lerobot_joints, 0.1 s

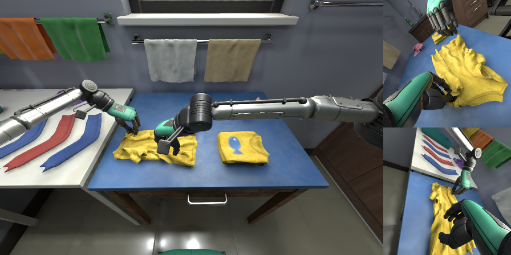R joints 103 29 -99 112 66 -50 37, 456 76 838, 0 1 -100, 57 82 0, 35, tips 15 22 125, 21 71 126, 4 72 125, -12 72 122, -27 74 109. L joints 82 45 -75 59 114 -76 -82, 597 262 773, -1 0 -100, -4 100 0, 0, tips 17 -47 124, 23 -62 126, 2 -49 125, -12 -48 122, -28 -50 109. Torso joints 174. Base. Head 0 33. Camera 182 0 1218, 70 0 -71, 0 -100 0
{"right_j1.pos": 102.7, "right_j2.pos": 29.2, "right_j3.pos": -99.0, "right_j4.pos": 112.0, "right_j5.pos": 65.7, "right_j6.pos": -49.6, "right_j7.pos": 37.0, "right_grip.pos": 36, "right_thumb_x.pos": 14.9, "right_thumb_y.pos": 21.9, "right_thumb_z.pos": 124.6, "right_index_x.pos": 20.7, "right_index_y.pos": 71.4, "right_index_z.pos": 125.8, "right_middle_x.pos": 3.8, "right_middle_y.pos": 72.0, "right_middle_z.pos": 125.4, "right_ring_x.pos": -12.4, "right_ring_y.pos": 71.5, "right_ring_z.pos": 121.9, "right_little_x.pos": -27.4, "right_little_y.pos": 73.9, "right_little_z.pos": 109.0, "left_j1.pos": 82.0, "left_j2.pos": 45.4, "left_j3.pos": -74.7, "left_j4.pos": 59.0, "left_j5.pos": 114.4, "left_j6.pos": -76.1, "left_j7.pos": -82.0, "left_grip.pos": 0, "left_thumb_x.pos": 16.9, "left_thumb_y.pos": -47.3, "left_thumb_z.pos": 123.6, "left_index_x.pos": 22.7, "left_index_y.pos": -61.5, "left_index_z.pos": 126.2, "left_middle_x.pos": 1.8, "left_middle_y.pos": -48.9, "left_middle_z.pos": 125.0, "left_ring_x.pos": -12.5, "left_ring_y.pos": -48.2, "left_ring_z.pos": 121.8, "left_little_x.pos": -27.7, "left_little_y.pos": -50.0, "left_little_z.pos": 108.9, "t1.pos": 174.0, "forward.pos": 0.0, "left.pos": 0.0, "turn_left.pos": 0.0, "pan.pos": -0.1, "tilt.pos": 33.1}

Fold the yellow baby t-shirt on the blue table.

{"right_j1.pos": 103.4, "right_j2.pos": 32.5, "right_j3.pos": -100.2, "right_j4.pos": 115.1, "right_j5.pos": 63.2, "right_j6.pos": -50.1, "right_j7.pos": 41.1, "right_grip.pos": 36, "right_thumb_x.pos": 14.7, "right_thumb_y.pos": 21.2, "right_thumb_z.pos": 124.5, "right_index_x.pos": 20.7, "right_index_y.pos": 71.3, "right_index_z.pos": 125.8, "right_middle_x.pos": 4.4, "right_middle_y.pos": 71.7, "right_middle_z.pos": 125.7, "right_ring_x.pos": -12.0, "right_ring_y.pos": 71.3, "right_ring_z.pos": 121.3, "right_little_x.pos": -27.9, "right_little_y.pos": 73.1, "right_little_z.pos": 109.7, "left_j1.pos": 82.1, "left_j2.pos": 45.4, "left_j3.pos": -74.7, "left_j4.pos": 59.1, "left_j5.pos": 114.3, "left_j6.pos": -76.1, "left_j7.pos": -82.0, "left_grip.pos": 0, "left_thumb_x.pos": 20.2, "left_thumb_y.pos": -80.1, "left_thumb_z.pos": 103.3, "left_index_x.pos": 20.1, "left_index_y.pos": -38.8, "left_index_z.pos": 117.2, "left_middle_x.pos": 4.5, "left_middle_y.pos": -39.8, "left_middle_z.pos": 119.8, "left_ring_x.pos": -12.4, "left_ring_y.pos": -48.7, "left_ring_z.pos": 121.8, "left_little_x.pos": -27.6, "left_little_y.pos": -50.5, "left_little_z.pos": 108.9, "t1.pos": 173.8, "forward.pos": 0.0, "left.pos": 0.1, "turn_left.pos": 0.0, "pan.pos": -0.1, "tilt.pos": 33.1}
